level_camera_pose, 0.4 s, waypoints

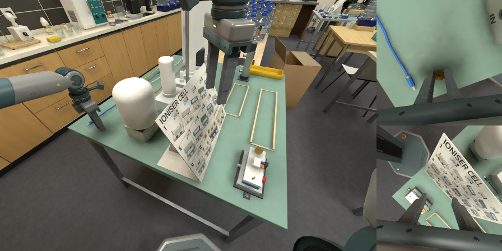R 75 216 344, 0 100 0, -27 0 96, 68. L -438 517 501, 1 100 0, 78 -1 -63, 25. Base. Camera 1334, 0 71 70, 100 0 0
R519554336500600500473500596068 L390629375501600500578499437025 B500500500

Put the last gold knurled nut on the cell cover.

L390619368501600500595499468016
